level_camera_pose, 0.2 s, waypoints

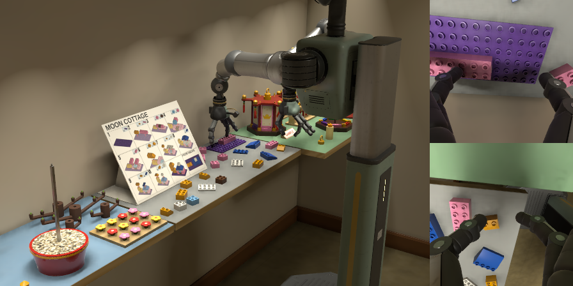R 333 751 2378, 5 100 -2, 91 -5 -40, 37, tips 0 -29 145, 23 102 130, 0 27 146, -23 102 130. L 23 774 2391, 0 100 0, -58 0 -81, 102, tips 0 60 145, 23 -103 129, 0 -59 147, -23 -103 129. Base. Camera 1603, 0 32 95, 100 0 0
R583688844505600498591495460037t500500500i500500500m500500500r500500500 L506694848500600500442500419102t500500500i500500500m500500500r500500500 B500500500

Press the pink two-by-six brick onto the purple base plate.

R583688845505600498591495460037i500501499r500502499 L505693848500600500442500419102t500499499
